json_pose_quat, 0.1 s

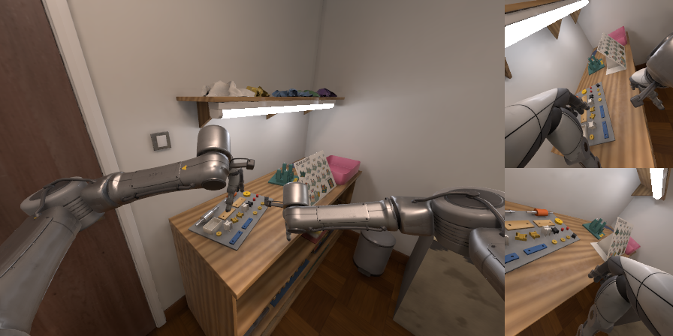R 729 -36 163, -1 -1 -100, 99 -12 0, 104, tips 9 -10 133, 25 112 135, 6 113 135, -11 113 131. L 632 153 338, 0 0 -100, -100 0 0, 104, tips 9 10 133, 25 -112 135, 6 -113 135, -11 -113 131. Base. Head 9 22. Camera 147 18 648, 91 15 -38, 16 -99 0
{"right": {"position": [0.729, -0.036, 0.163], "rotation": [0.000, 0.748, 0.664, -0.004], "gripper": 0.104, "thumb": [0.009, -0.010, 0.133], "index": [0.025, 0.112, 0.135], "middle": [0.006, 0.113, 0.135], "ring": [-0.011, 0.113, 0.131]}, "left": {"position": [0.632, 0.153, 0.338], "rotation": [0.001, 0.707, -0.707, 0.000], "gripper": 0.104, "thumb": [0.009, 0.010, 0.133], "index": [0.025, -0.112, 0.135], "middle": [0.006, -0.113, 0.135], "ring": [-0.011, -0.113, 0.131]}, "base": [0.000, 0.000, 0.000], "head": [0.161, 0.382]}

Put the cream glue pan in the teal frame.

{"right": {"position": [0.730, -0.037, 0.163], "rotation": [-0.001, 0.748, 0.664, -0.004], "middle": [0.007, 0.113, 0.135]}, "left": {"position": [0.633, 0.151, 0.338], "rotation": [0.001, 0.707, -0.707, -0.001]}, "base": [0.010, -0.024, 0.042]}
